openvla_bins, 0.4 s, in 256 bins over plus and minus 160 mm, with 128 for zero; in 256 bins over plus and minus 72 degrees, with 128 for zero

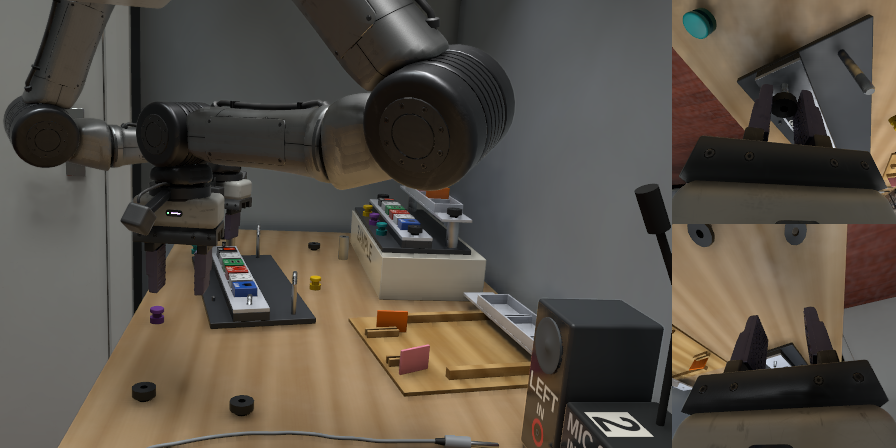R -186 67 769, -6 98 21, -100 -6 0, 42. L -222 14 1274, -6 98 21, 94 12 -33, 26. Camera 362, 6 -98 -21

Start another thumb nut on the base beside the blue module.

128 128 128 128 128 128 113 128 131 130 128 128 128 1
